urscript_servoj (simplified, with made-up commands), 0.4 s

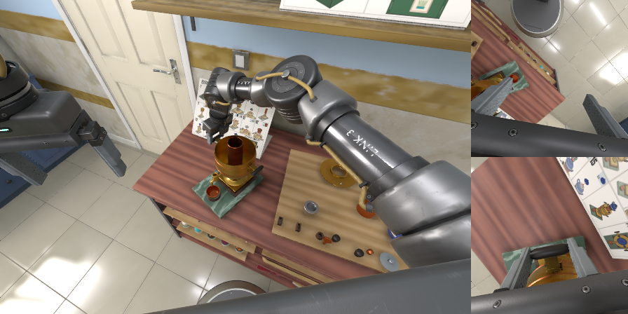R joints 94 -10 -129 45 -49 23 -60, 694 -4 994, 20 14 -97, 60 -80 0, 54. L joints 143 36 -95 138 -72 48 -162, 325 208 1302, 0 0 -100, 0 100 0, 110. Torso joints 845. Camera 127 -10 1536, 64 -9 -77, -13 -99 0
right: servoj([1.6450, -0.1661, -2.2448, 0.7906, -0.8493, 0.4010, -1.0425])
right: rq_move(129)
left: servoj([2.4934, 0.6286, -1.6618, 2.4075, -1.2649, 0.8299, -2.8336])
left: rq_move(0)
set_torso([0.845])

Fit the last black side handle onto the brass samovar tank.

right: servoj([1.6473, -0.1630, -2.2432, 0.7952, -0.8507, 0.4003, -1.0428])
right: rq_move(99)
left: servoj([2.4933, 0.6279, -1.6614, 2.4079, -1.2645, 0.8299, -2.8324])
